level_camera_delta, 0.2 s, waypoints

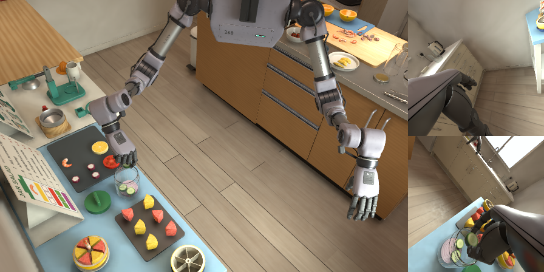R -248 998 837, -9 98 -15, 78 -2 -63, 14, tips 15 27 124, 22 67 125, 5 45 63, -12 42 56, -28 40 51. L 533 969 670, 0 100 0, 15 0 99, 96, tips 15 12 123, 26 -105 124, 5 -106 125, -16 -106 122, -40 -102 103. Base. Camera 1144, 3 71 70, 100 -4 0

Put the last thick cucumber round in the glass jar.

R503501499500500500487t502510498i499489497m500500500r500500500l500500500 L499500500500500500500 B500500500
